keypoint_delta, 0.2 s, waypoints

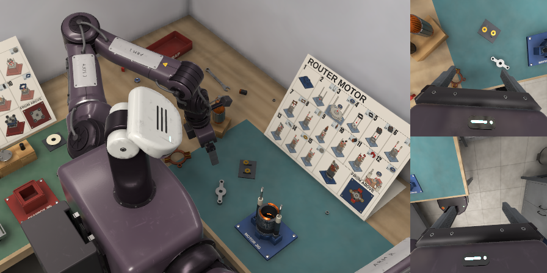R 408 930 353, 0 100 0, 59 0 -81, 110. L 5 1142 960, 19 98 6, 34 0 -94, 106. Base. Camera 1269, 0 75 66, 100 0 0

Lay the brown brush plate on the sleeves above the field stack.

R500500500500500500500500500 L463532526492501495504501499 B500500500
